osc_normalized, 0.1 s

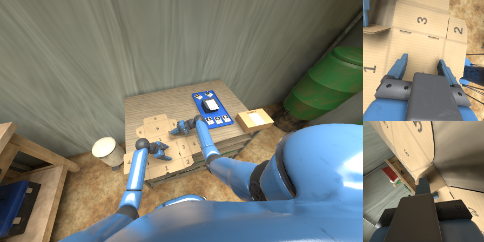R 587 -100 847, 17 82 -55, -41 -44 -80, 0. L 451 -34 821, -2 -56 -82, -100 0 2, 80. Base. Head -17 52. Camera 102 -22 1607, 59 -18 -79, -29 -96 0

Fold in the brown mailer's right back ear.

[-0.003, 0.029, -0.027, 0.000, 0.000, 0.000, 0.99, -0.002, -0.002, -0.001, 0.000, 0.000, 0.000, -0.71, 0.000, 0.000, 0.000, 0.000, 0.000]
